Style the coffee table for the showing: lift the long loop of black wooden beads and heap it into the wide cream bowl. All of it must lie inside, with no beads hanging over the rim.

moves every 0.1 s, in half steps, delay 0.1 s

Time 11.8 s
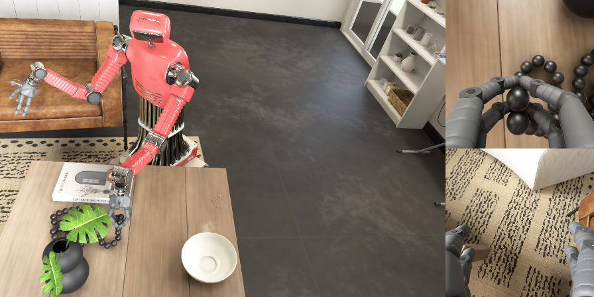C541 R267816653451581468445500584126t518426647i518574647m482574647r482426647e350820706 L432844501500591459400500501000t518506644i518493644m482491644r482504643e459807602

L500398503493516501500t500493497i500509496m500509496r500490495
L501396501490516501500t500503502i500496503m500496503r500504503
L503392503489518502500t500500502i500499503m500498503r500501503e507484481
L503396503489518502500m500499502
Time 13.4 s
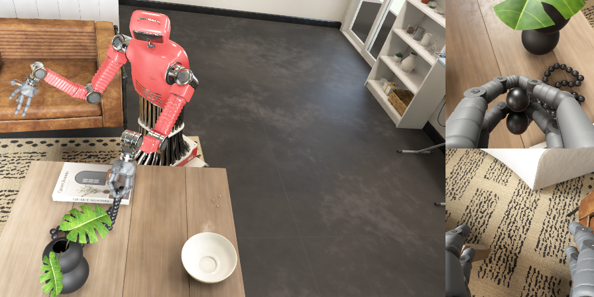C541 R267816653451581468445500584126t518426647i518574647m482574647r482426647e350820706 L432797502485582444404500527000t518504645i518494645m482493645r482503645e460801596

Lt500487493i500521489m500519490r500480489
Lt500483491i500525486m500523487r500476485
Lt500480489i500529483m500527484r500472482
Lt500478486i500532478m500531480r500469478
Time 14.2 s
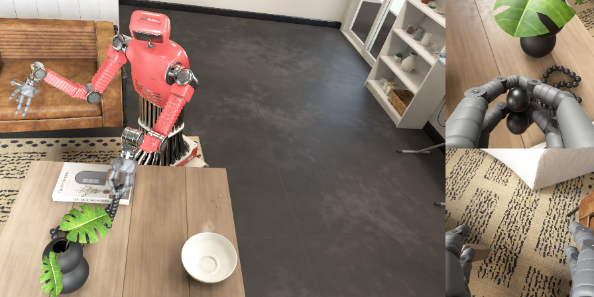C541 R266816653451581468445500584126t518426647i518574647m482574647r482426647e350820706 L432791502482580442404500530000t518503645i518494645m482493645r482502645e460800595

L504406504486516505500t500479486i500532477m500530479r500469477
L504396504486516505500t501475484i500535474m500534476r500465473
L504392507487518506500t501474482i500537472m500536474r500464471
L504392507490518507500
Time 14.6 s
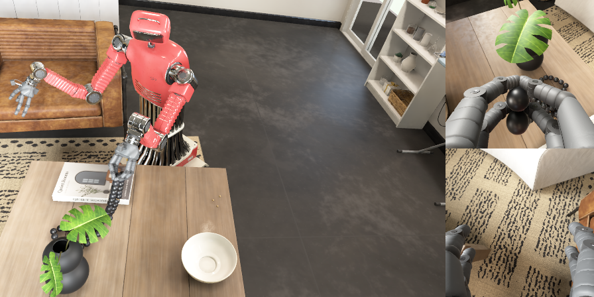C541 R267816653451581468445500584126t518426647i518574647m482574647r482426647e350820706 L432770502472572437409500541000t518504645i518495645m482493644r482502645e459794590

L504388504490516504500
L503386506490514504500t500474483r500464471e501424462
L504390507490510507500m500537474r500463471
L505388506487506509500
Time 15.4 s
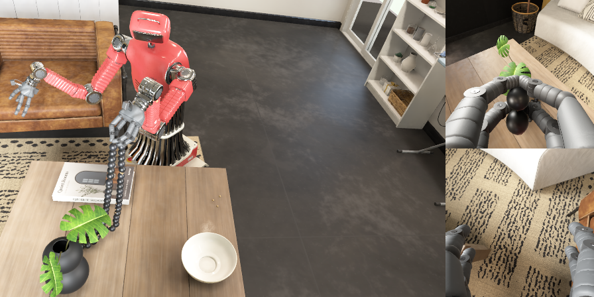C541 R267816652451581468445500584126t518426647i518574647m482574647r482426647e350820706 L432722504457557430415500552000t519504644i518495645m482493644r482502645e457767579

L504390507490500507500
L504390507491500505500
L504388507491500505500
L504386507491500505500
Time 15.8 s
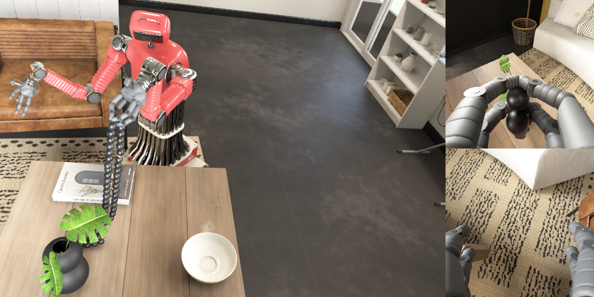C541 R266816652451581468445500584126t518426647i518574647m482574647r482426647e350820706 L433698504455551427415500553000t519504644i518495645m482493644r482502645e456749577

L504390507491500505500
L504390507491500505500
L502390509491500505500
L502388509491500505500
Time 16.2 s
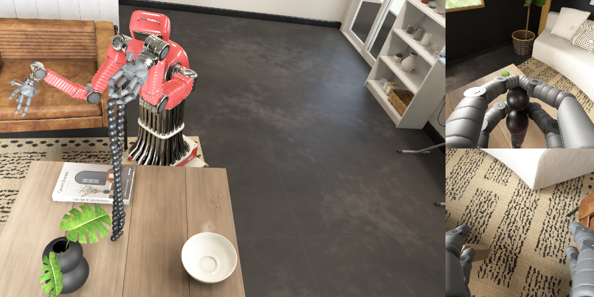C541 R267816652451581468445500584126t518426647i518574647m482574647r482426647e350820706 L433675505453545424415500553000t519504644i518495645m482493644r482502645e457728579

L502396509491500505500
L504410510493500504500
L504424507493500504500
L503440506
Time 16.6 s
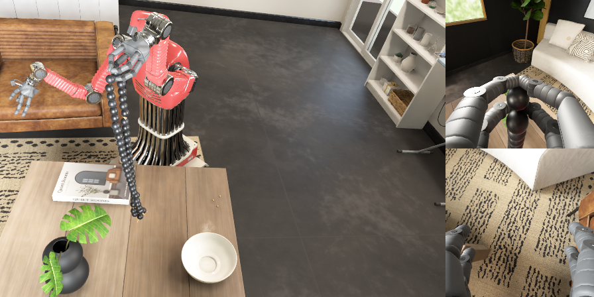C541 R267816652451581468445500584126t518426647i518574647m482574647r482426647e350820706 L433653506452540422415500553000t519504644i518495645m482493644r482502645e461707585

L501460504496500504500
hold
L501498504
hold
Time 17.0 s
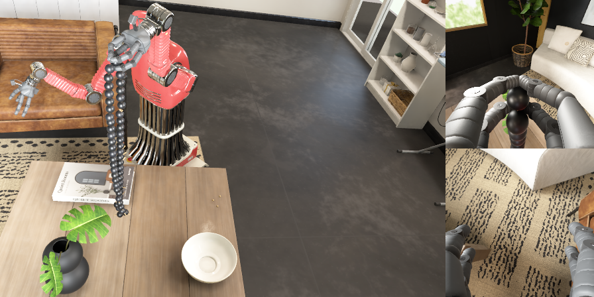C541 R267816653451581468445500584126t518426647i518574647m482574647r482426647e350820706 L433646506451538421415500553000t519504644i518495645m482493644r482502645e464698590

hold
hold
hold
L503500506
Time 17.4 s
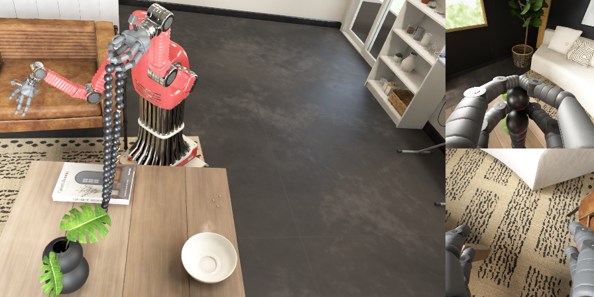C541 R267816652451581468445500584126t518426647i518574647m482574647r482426647e350820706 L433646506451537421415500553000t519504644i518495645m482493644r482502645e464699590

hold
hold
hold
hold
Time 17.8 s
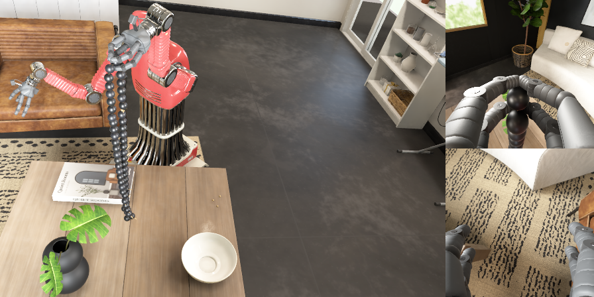C541 R267816652451581468445500584126t518426647i518574647m482574647r482426647e350820706 L433646506451537421415500553000t519504644i518495645m482493644r482502645e464699590

hold
hold
hold
hold
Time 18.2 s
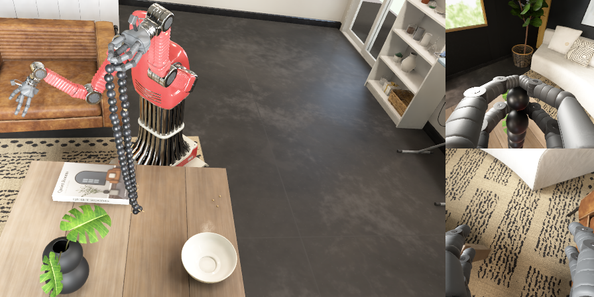C541 R267816652451581468445500584126t518426647i518574647m482574647r482426647e350820706 L433646506451537421415500553000t519504644i518495645m482493644r482502645e464699590

hold
hold
hold
hold
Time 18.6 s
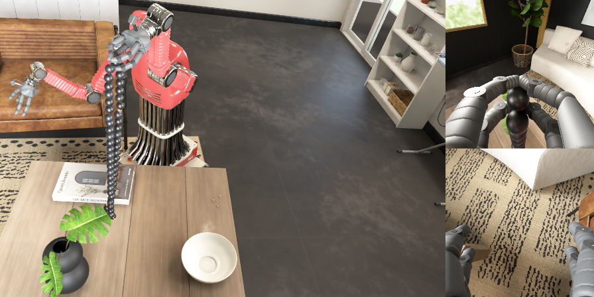C541 R267816652451581468445500584126t518426647i518574647m482574647r482426647e350820706 L433646506451537421415500553000t519504644i518495645m482493644r482502645e464699590

hold
hold
hold
hold
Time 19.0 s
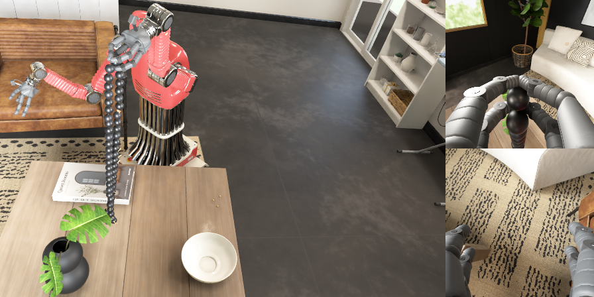C541 R267816652451581468445500584126t518426647i518574647m482574647r482426647e350820706 L433646506451537421415500553000t519504644i518495645m482493644r482502645e464699590

hold
hold
hold
hold
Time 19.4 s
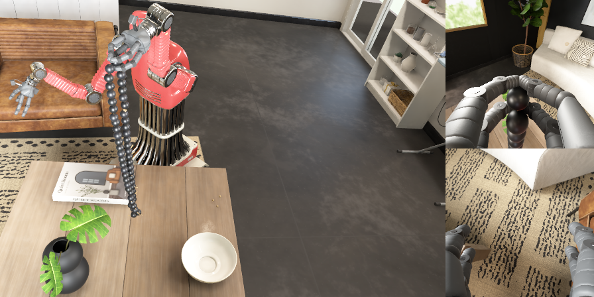C541 R267816652451581468445500584126t518426647i518574647m482574647r482426647e350820706 L433646506451537421415500553000t519504644i518495645m482493644r482502645e464699590

hold
hold
hold
hold
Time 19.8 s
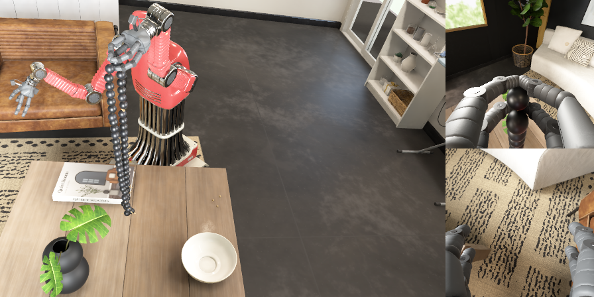C541 R267816652451581468445500584126t518426647i518574647m482574647r482426647e350820706 L433646506451537421415500553000t519504644i518495645m482493644r482502645e464699590

hold
hold
hold
hold
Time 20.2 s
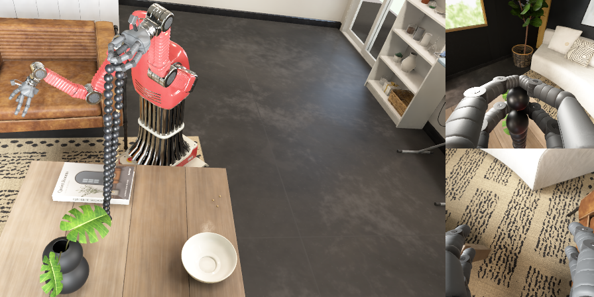C541 R267816652451581468445500584126t518426647i518574647m482574647r482426647e350820706 L433646506451537421415500553000t519504644i518495645m482493644r482502645e464699590

hold
hold
hold
hold
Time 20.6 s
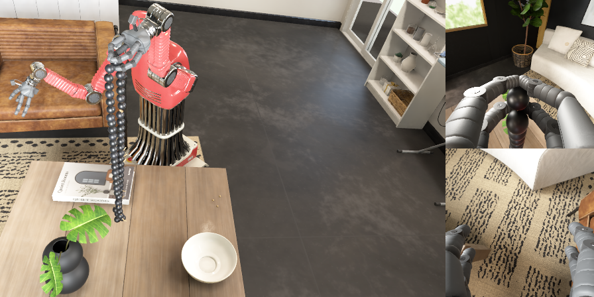C541 R267816652451581468445500584126t518426647i518574647m482574647r482426647e350820706 L433646506451537421415500553000t519504644i518495645m482493644r482502645e464699590

hold
hold
hold
L513500502500496500500
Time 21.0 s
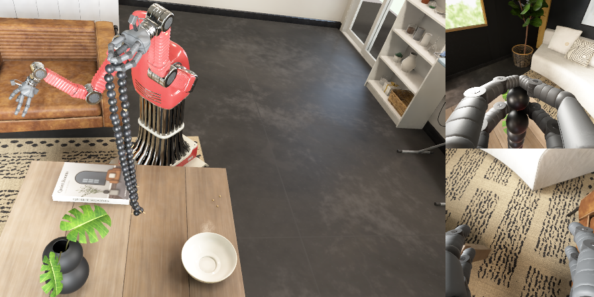C541 R267816652451581468445500584126t518426647i518574647m482574647r482426647e350820706 L433646506451537421415500553000t519504644i518495645m482493644r482502645e464699590

L526500499500494500500
L536500495499494499500
L541498492499494499500
L546498491500492500500
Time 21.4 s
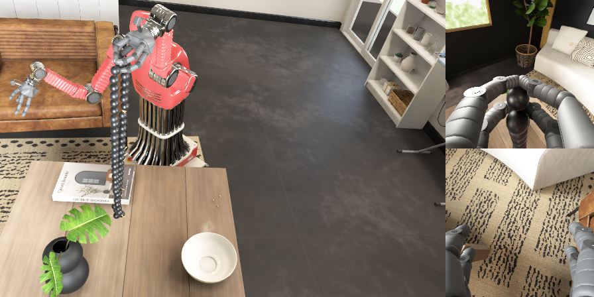C541 R267816652451581468445500584126t518426647i518574647m482574647r482426647e350820706 L439646504454537419413500549000t519504644i518495645m482493644r482502645e465699589

L549500491499490501500
L553500490499490501500
L556500487497490500500
L567498485496488501500
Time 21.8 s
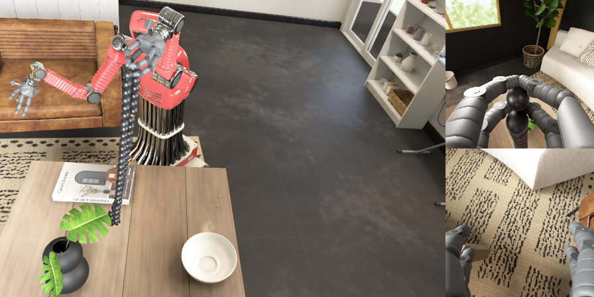C541 R266816652451581468445500584126t518426647i518574647m482574647r482426647e350820706 L449646501460537416410500543000t519504644i518495645m482493644r482502645e469699588

L577500481496486501500
L583500479496484501500
L589500479494480500500
L593498478493478501500
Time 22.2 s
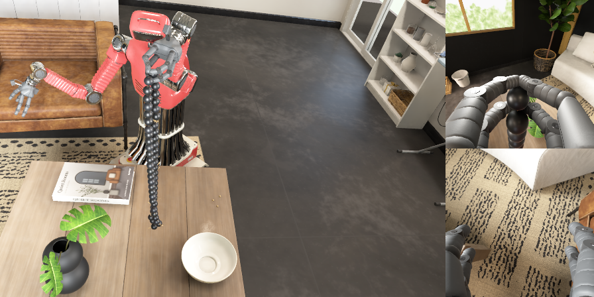C541 R267816652451581468445500584126t518426647i518574647m482574647r482426647e350820706 L466646496469534411406501533000t519504644i518495645m482493644r482502645e475700586

L596500475491476502500
L596500475489476502500
L596502475487476501500
L593502475487478501500
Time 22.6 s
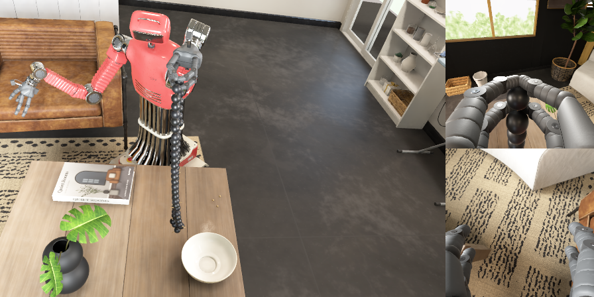C541 R267816652451581468445500584126t518426647i518574647m482574647r482426647e350820706 L488646489485527405401501516000t519504644i518495645m482493644r482502645e483703583

L593500475486478499500
L593500475484478501500e543512494
L588502478484478501500e540516494
L583502479483478499500e532512493
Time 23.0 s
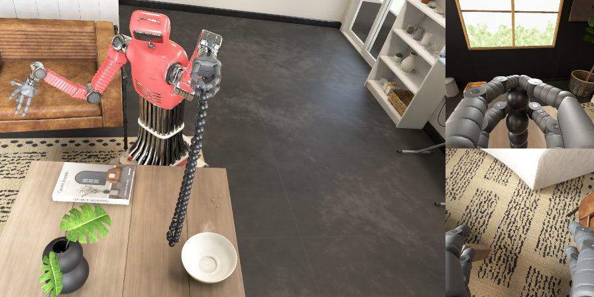C541 R267816652451581468445500584126t518426647i518574647m482574647r482426647e350820706 L508646483501518402400502500000t519504644i518495645m482493644r482502645e490707581

L575500481483480499500e521510497
L565500485486482499500
L556500487489484499500
L549500488489486499500
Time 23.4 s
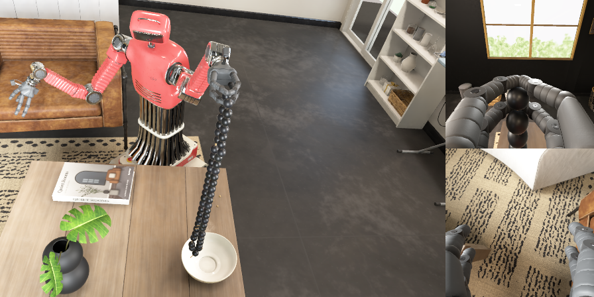C541 R267816652451581468445500584126t518426647i518574647m482574647r482426647e350820706 L523646478515507401401501485000t519504644i518495645m482493644r482502645e496710579

L547500490489488499500
L542502489490490498500
L537500493490492498500
L529500496492494500500
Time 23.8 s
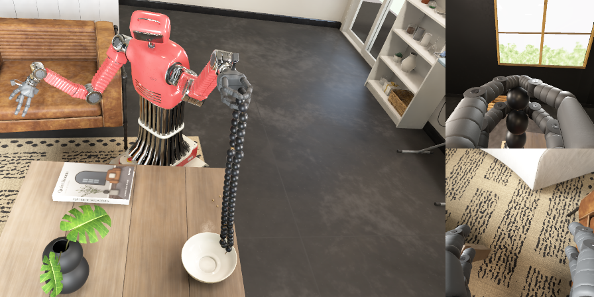C541 R267816652451581468445500584126t518426647i518574647m482574647r482426647e350820706 L533646475523500403403501477000t519504644i518495645m482493644r482502645e500712579

L523500498494494500500
L514500501
hold
hold
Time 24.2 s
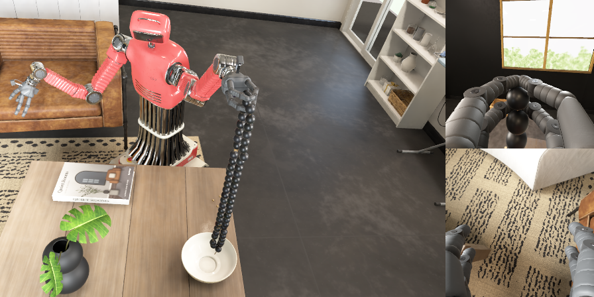C541 R267816652451581468445500584126t518426647i518574647m482574647r482426647e350820706 L538646473526497403403500474000t519504644i518495645m482493644r482502645e502712579

hold
hold
hold
L500498506
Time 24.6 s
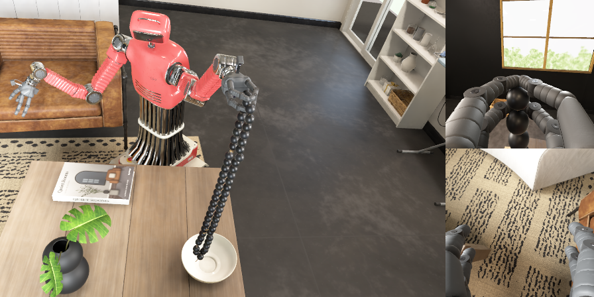C541 R267816652451581468445500584126t518426647i518574647m482574647r482426647e350820706 L537646473526497404403500474000t519504644i518495645m482493644r482502645e502712579

hold
hold
L501500507
hold
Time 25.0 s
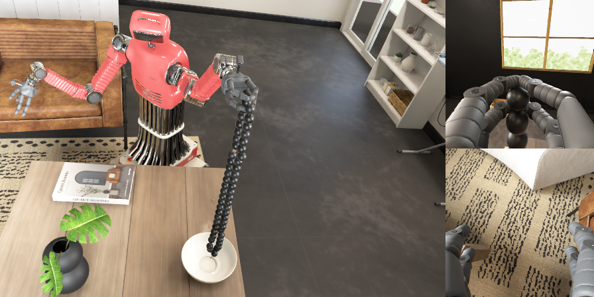C541 R267816652451581468445500584126t518426647i518574647m482574647r482426647e350820706 L537646474526497404403500474000t519504644i518495645m482493644r482502645e502712579

hold
hold
hold
hold
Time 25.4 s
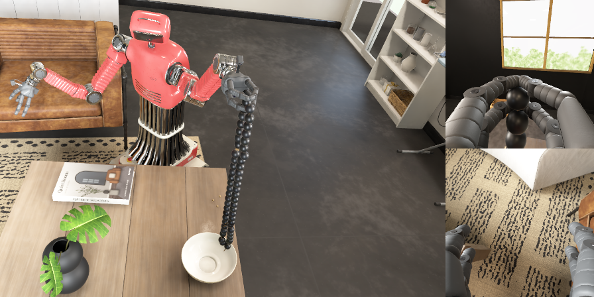C541 R267816652451581468445500584126t518426647i518574647m482574647r482426647e350820706 L537646474526497403403500474000t519504644i518495645m482493644r482502645e501712579

hold
hold
hold
hold
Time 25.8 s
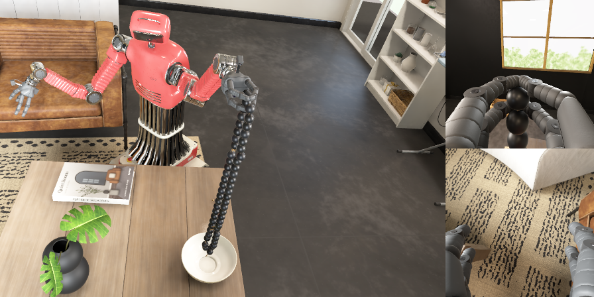C541 R267816652451581468445500584126t518426647i518574647m482574647r482426647e350820706 L537646474526497403403500474000t519504644i518495645m482493644r482502645e502712579

hold
hold
hold
hold
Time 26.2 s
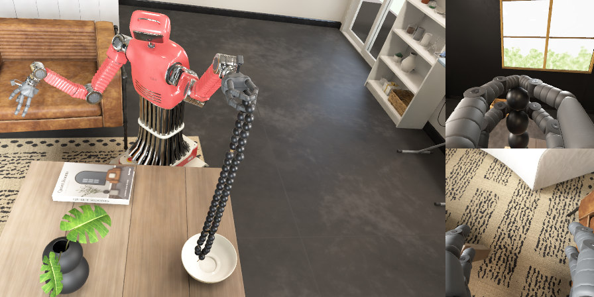C541 R267816652451581468445500584126t518426647i518574647m482574647r482426647e350820706 L537646474526497403403500474000t519504644i518495645m482493644r482502645e502712579

hold
hold
hold
hold
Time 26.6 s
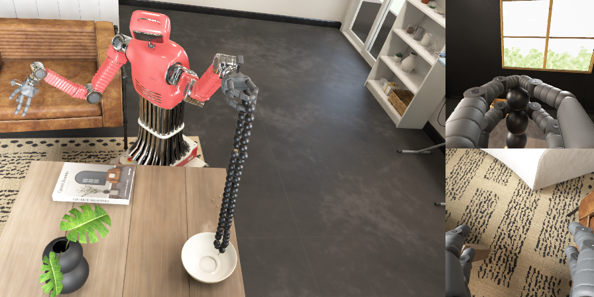C541 R267816652451581468445500584126t518426647i518574647m482574647r482426647e350820706 L537646474526497403403500474000t519504644i518495645m482493644r482502645e501712579

hold
hold
hold
hold
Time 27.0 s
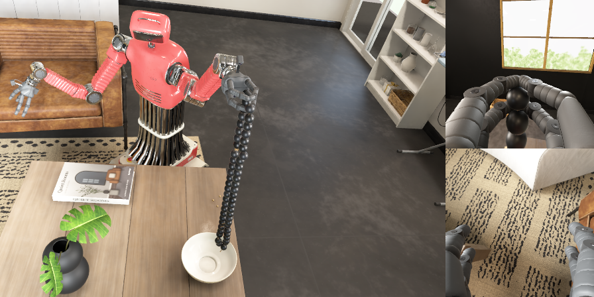C541 R267816652451581468445500584126t518426647i518574647m482574647r482426647e350820706 L537646474526497404403500474000t519504644i518495645m482493644r482502645e502712579

hold
hold
hold
hold
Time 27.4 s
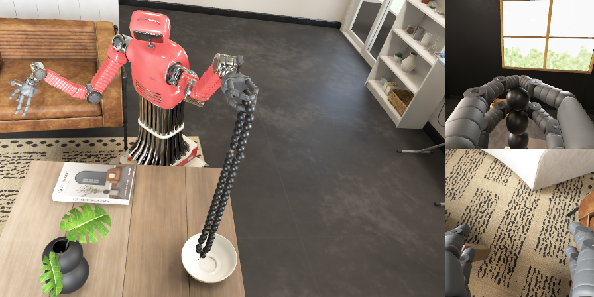C541 R267816652451581468445500584126t518426647i518574647m482574647r482426647e350820706 L537646474526497403403500474000t519504644i518495645m482493644r482502645e502712579

hold
hold
L501518504500500500500
L501540501504502502500
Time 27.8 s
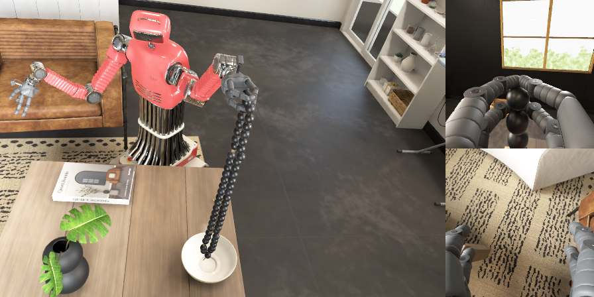C541 R267816652451581468445500584126t518426647i518574647m482574647r482426647e350820706 L537646474526497403403500474000t519504644i518495645m482493644r482502645e501712579

L503564497507502502500
L501572501508500503500
L501586499511500503500
L503594497511500503500
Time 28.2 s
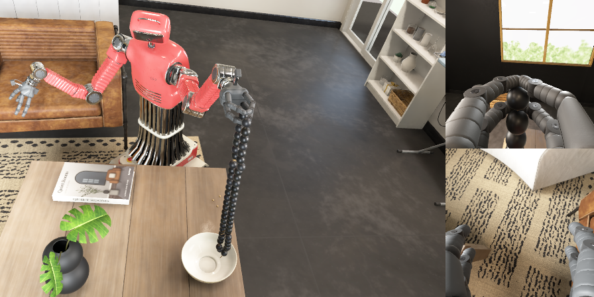C541 R267816652451581468445500584126t518426647i518574647m482574647r482426647e350820706 L537661473525503403403500475000t519504644i518495645m482493644r482502645e502724575

L503600497511500503500e512572489
L503596497513500502500e514564495
L503596497514500504500
L500598500514500504500
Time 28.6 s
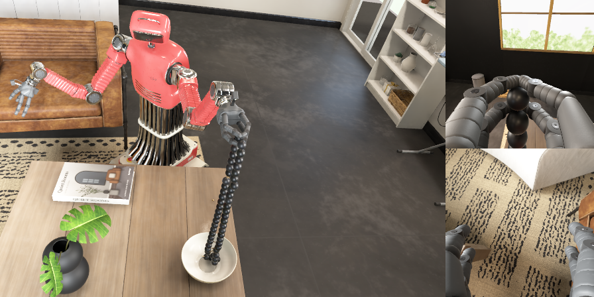C541 R267816653451581468445500584126t518426647i518574647m482574647r482426647e350820706 L538682472525512404403500475000t519504644i518495645m482493644r482502645e504741573

L497594508511500503500
L495594521511500503500
L504588534511500503500
L516582545511500503500
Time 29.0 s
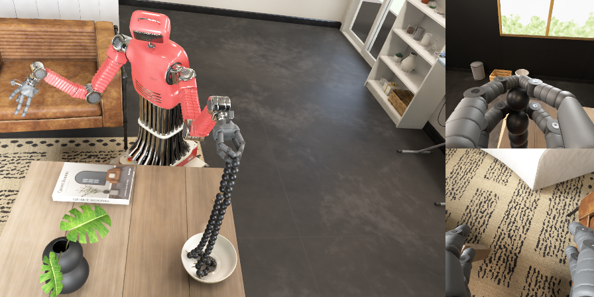C541 R267816652451581468445500584126t518426647i518574647m482574647r482426647e350820706 L537704474524521405403500475000t519504644i518495645m482493644r482502645e505758573

L538578539511500503500
L550576522511500503500
L551576494511498503500i500538472e528522513
L544576471510498502500
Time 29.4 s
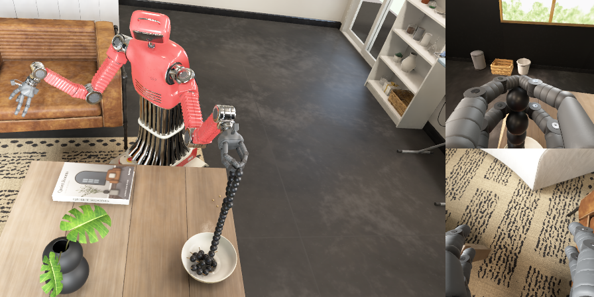C541 R267816653451581468445500584126t518426647i518574647m482574647r482426647e350820706 L545721480524529407403499475000t519504644i518495645m482493644r482502645e508772577

L531576453510500502500
L517578444510500502500t500473483
L499576445510500502500
L484576447510500502500
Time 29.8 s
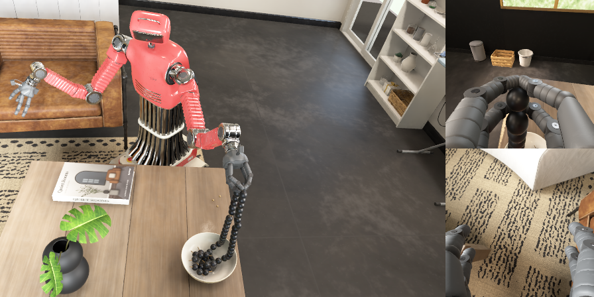C541 R267816653451581468445500584126t518426647i518574647m482574647r482426647e350820706 L551738469524536410403500475000t519504645i518495645m482493644r482502645e511774578

L470578452510500502500t500476484i500535475m500533477r500466474
L458576460510500502500t500483489i500527483m500525484r500474482
L449576473510500502500t500489494i500518490m500516491r500483490
L445578487510500502500t500488493i500519489m500517490r500482489
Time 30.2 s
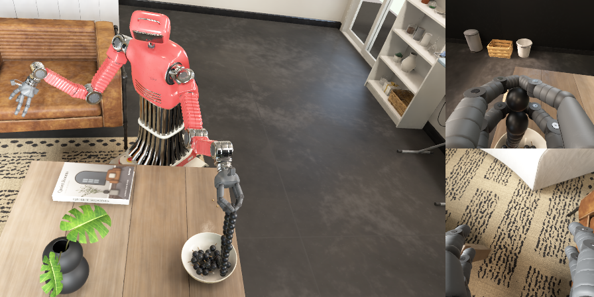C541 R267816653451581468445500584126t518426647i518574647m482574647r482426647e350820706 L543756459523543413403500475000t519504645i518494645m482492645r482502645e508773577

L442582501511500503500t500478485i500532477m500531479r500469476
L445578514510500505500t500474482i500537472m500536474r500464471
L450578529508500503500t500474482m500536474
L458580537510500502500t500474483
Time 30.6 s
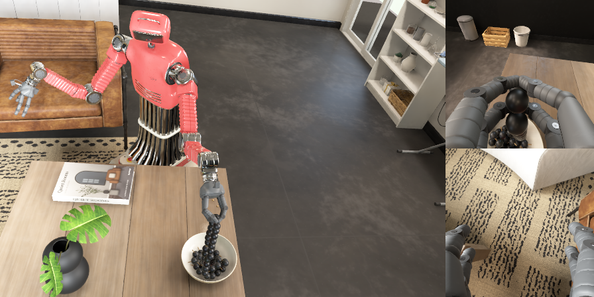C541 R267816653451581468445500584126t518426647i518574647m482574647r482426647e350820706 L531773460521550416403500475000t519504644i518495645m482492644r482502644e501782579

L469582547511500503500i500537472m500536475e490562533
L482580551510500502500t500477485i500534476m500533478r500468476e498560537
L496582555510500502500t500483489i500526483m500525485r500475483
L508582554511500503500t500490494i500517490m500516492r500484490
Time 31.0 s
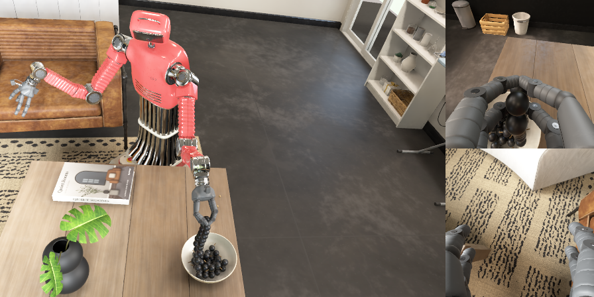C541 R267816653451581468445500584126t518426647i518574647m482574647r482426647e350820706 L525791470521556420403500475000t519504644i518495645m482492644r482502644e498797587

L523582552511500503500t500497497i500507496m500506497r500494496
L533582546511500503500t500502500i500499500m500498500r500502500
L542582535511500503500t500502500
L551580524510500502500t500505501i500495502m500495502r500505502
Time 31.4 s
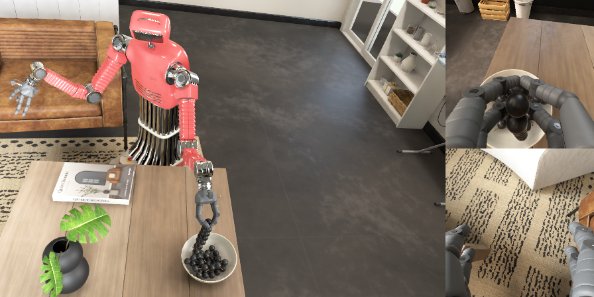C541 R267816653451581468445500584126t518426647i518574647m482574647r482426647e350820706 L530809481519563425403500475000t519507645i518493645m482490645r482504645e500808596

L555580507510500502500t500503501i500498502m500497502r500503502
L556578493510498502500i500499502m500498502
L551576476510498502500t500500501i500502501m500501501r500503501
L542574463508500503500t500499501i500504500m500503500r500502500
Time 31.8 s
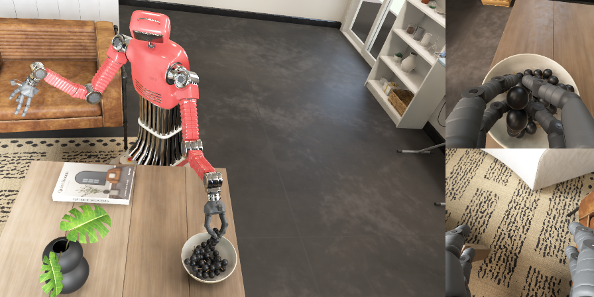C541 R267816653451581468445500584126t518426647i518574647m482574647r482426647e350820706 L542827481519569430403500475003t519510646i518491647m482487647r482508647e505809598

L525564456507500502500t500498501m500504500
L511552455t500497500m500505499
L502536460503500500500t500496500m500505500
L497524470t500496500i500502500m500505500
